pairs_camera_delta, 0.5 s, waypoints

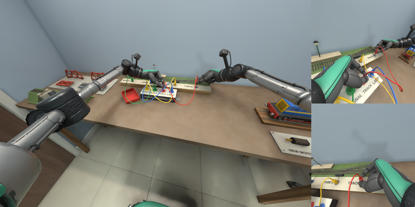R 252 -133 624, -68 34 65, 42 -56 72, 2, tips 13 35 124, 16 59 126, 7 44 65, -10 42 58, -21 41 52. L 40 -106 608, 66 75 4, -60 56 -57, 0, tips 17 -37 125, 16 -53 126, 6 -44 65, -10 -42 57, -22 -41 52. Base. Head 15 31. Camera 417, -6 -73 -68

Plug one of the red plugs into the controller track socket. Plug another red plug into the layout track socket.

R: position x=+0 y=+0 z=+2 rotation rx=-0.1 ry=+0.0 rz=+0.0 grip=-2 thumb thumb_x=+1 thumb_y=+8 thumb_z=-2 index index_x=+2 index_y=-8 index_z=-2 middle middle_x=+0 middle_y=+0 middle_z=-1 ring ring_x=+0 ring_y=+0 ring_z=+0 little little_x=+0 little_y=+0 little_z=+0 | L: position x=+0 y=+15 z=+13 rotation rx=-0.2 ry=-0.3 rz=+0.5 thumb thumb_x=-2 thumb_y=-9 thumb_z=-3 index index_x=+1 index_y=+8 index_z=-3 middle middle_x=+0 middle_y=+0 middle_z=+0 ring ring_x=+0 ring_y=+0 ring_z=+0 little little_x=+0 little_y=+0 little_z=+1 | base forward=+0 left=+0 turn_left=+0.0
